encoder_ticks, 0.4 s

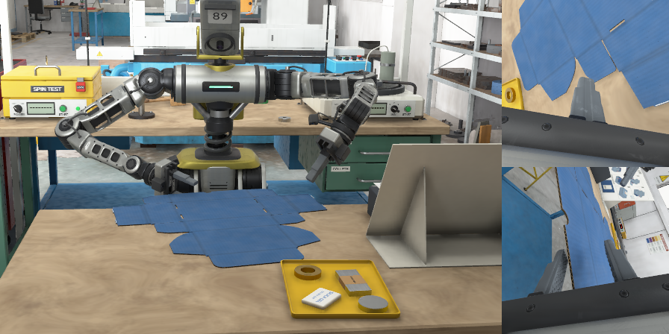R joints 19 60 -55 120 -164 0 -48, 419 -94 863, 59 78 -18, 24 4 97, 52. L joints 98 45 -104 67 -50 57 -117, 608 211 959, 29 -58 -76, -70 42 -58, 0. Torso joints 363. Base. Camera 2269 -108 1433, -96 9 -26, 9 100 2
2263,2731,1427,3412,186,2050,1502,52,3161,2557,865,2812,1479,2692,714,0,363,0,0,2048

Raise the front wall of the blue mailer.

2279,2727,1416,3404,189,2051,1504,0,3160,2556,866,2811,1480,2692,713,0,363,0,0,2048
